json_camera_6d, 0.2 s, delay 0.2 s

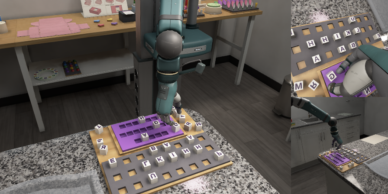R 95 62 791, 38 52 76, -52 80 -29, 15, tips 15 26 124, 15 68 125, 7 44 74. Base. Camera 561, 0 -84 -54
{"arm": {"position": [0.095, 0.062, 0.791], "rotation": [0.767, 0.285, -0.574, -0.518, 0.804, -0.293], "gripper": 0.015, "thumb": [0.015, 0.026, 0.124], "index": [0.015, 0.068, 0.125], "middle": [0.007, 0.044, 0.074]}, "base": [0.000, 0.000, 0.000]}

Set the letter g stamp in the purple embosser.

{"arm": {"position": [0.096, 0.062, 0.791], "rotation": [0.983, 0.065, -0.171, -0.158, 0.773, -0.615], "gripper": 0.015, "thumb": [0.015, 0.026, 0.124], "index": [0.015, 0.068, 0.125], "middle": [0.006, 0.044, 0.075]}, "base": [0.000, 0.000, 0.000]}
